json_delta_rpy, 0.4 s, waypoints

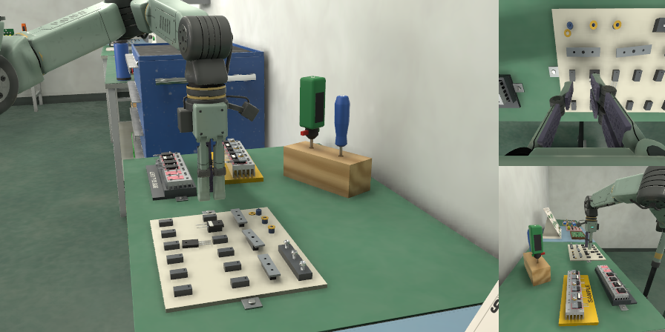R 605 -133 839, -1 1 -100, 3 -100 -1, 28. Base. Camera 499 -941 1130, 20 93 -30, 98 -22 -1

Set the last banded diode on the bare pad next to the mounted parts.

{"arm": {"position": {"x": 5.1, "y": -25.5, "z": -26.1}, "rotation": {"roll": 0.0, "pitch": -0.2, "yaw": 0.6}}, "base": {"forward": -0.5, "left": 0.1, "turn_left": 0.0}}
